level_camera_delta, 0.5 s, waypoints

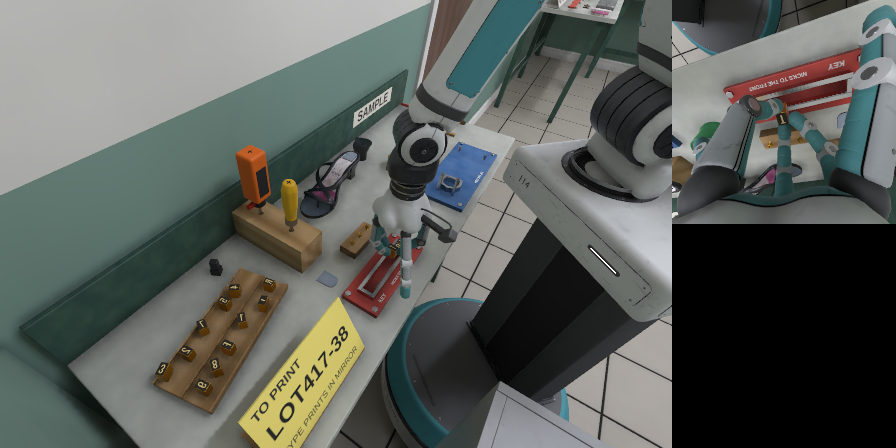R 133 514 450, 0 100 0, -97 0 25, 16, tips 0 -15 147, 105 -34 135, 8 11 146, -10 15 147, -109 -35 133. Base. Camera 1379, 2 71 71, 100 -4 0

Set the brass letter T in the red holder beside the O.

R509509513500500500485t500503498i500500500m499499499r502496498l500500500 B500500500
